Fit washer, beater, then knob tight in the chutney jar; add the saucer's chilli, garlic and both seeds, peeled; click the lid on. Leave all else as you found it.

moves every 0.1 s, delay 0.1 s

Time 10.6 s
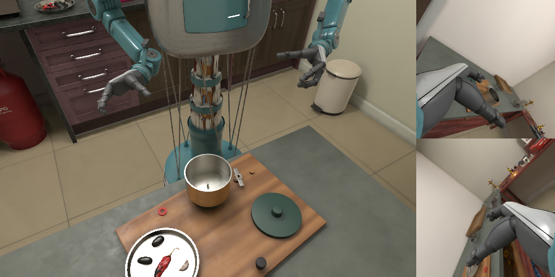C545 R447609393536496407407510464096t515488623i521606624m504606625e412584496 L558599419407502464464487592096t515512623i521394624m504394625e616567520

hold
B501496503
B504486510
B508472519
B512459527
B514450532
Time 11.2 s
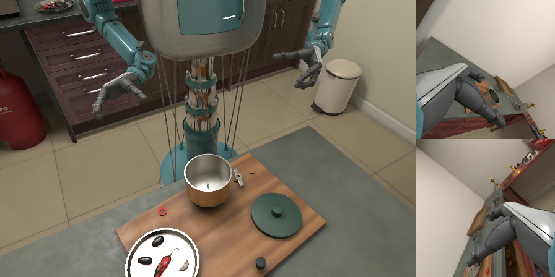C545 R444608387540496408409510460096t515488623i521606624m504606625e406584490 L554599417408502460460487591096t515512623i521394624m504394625e610567520

B516446536
B517445537
B516448535
B513454531
B510464524
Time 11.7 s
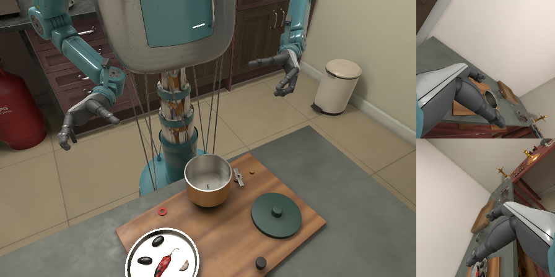C545 R432609362552496415415510448096t515488623i521606624m504606625e382584460 L537599407414503448448487585096t515512623i521394624m504394625e580567517

B506477516
B503491507
hold
hold
hold
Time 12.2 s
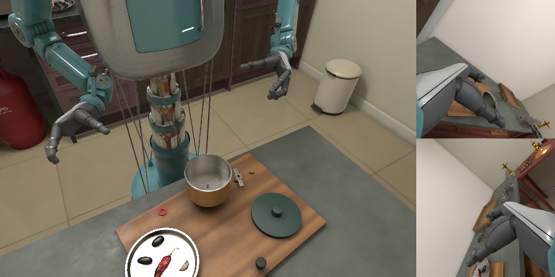C545 R431609355556496417418510444096t515488623i521606624m504606625e373584448 L534599404417502445445487582096t515512623i521394624m504394625e568567515

hold
hold
hold
hold
hold
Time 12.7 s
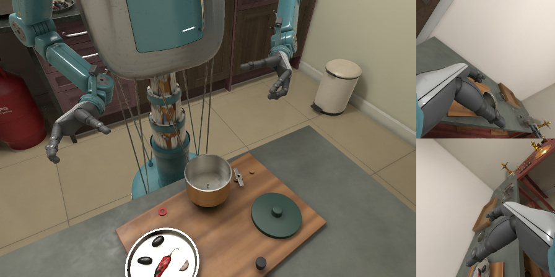C545 R430609355556496417418510444096t515488623i521606624m504606625e374584448 L534599404417502445445487583096t515512623i521394624m504394625e568567515

R500499500e499503501 L500499500e501502501
Re498506502 Le503504502
Re497508502 Le504505502
Re497509503 Le504506503
Re497510503 Le504508503
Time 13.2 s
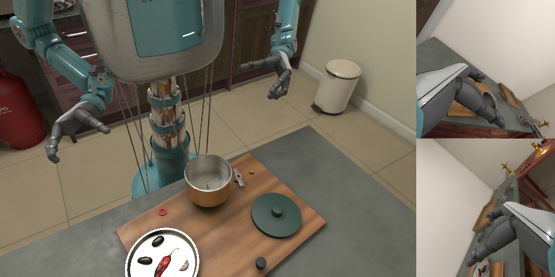C545 R430609355556496417418510444096t515488623i521606624m504606625e373586448 L534599404417503445445487583096t515512623i521394624m504394625e569568516

Re497512503 Le504509503
Re497513503 Le505509503
Re497513503 L500499500e505510503
Re497513502 Le504510503
Re497513502 Le504510503
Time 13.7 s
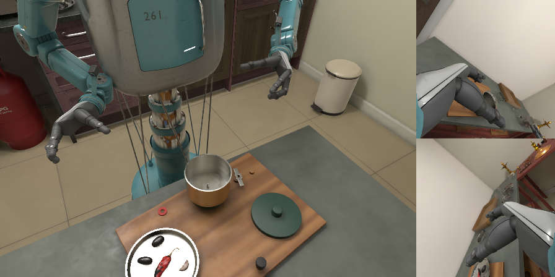C545 R430609355556496417418510444096t515488623i521606624m504606625e371592450 L533599404417503445445487583096t515512623i521394624m504394625e572573518

Re497513502 Le504510502
Re498512501 Le504509502
R500500500e498511501 L500500500e503508502
Re499509501 Le502507501
Re499507501 Le501506501
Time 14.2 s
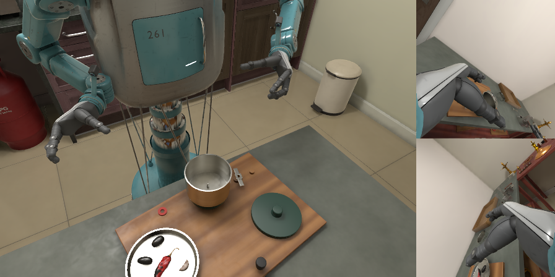C545 R430609355556496417418510444096t515488623i521606624m504606625e370599451 L534599404417503445445487582096t515512623i521394624m504394625e574578519

L500501500
R500501500e500503500 Le501503500
hold
hold
hold
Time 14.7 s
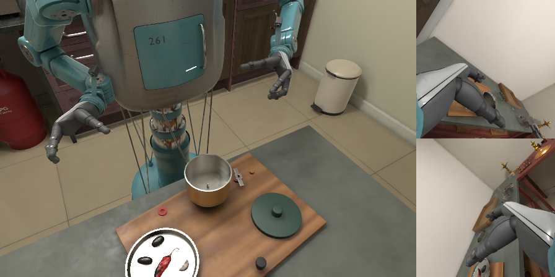C545 R430609355556496417418510444096t515488623i521606624m504606625e370601451 L534599404417503445445487583096t515512623i521394624m504394625e574580519

hold
Rm500499500
Ri498500500m500488501
Ri496500500m500457488
Ri495500500m501442464
Rm502456455
Ri498500500m502480465
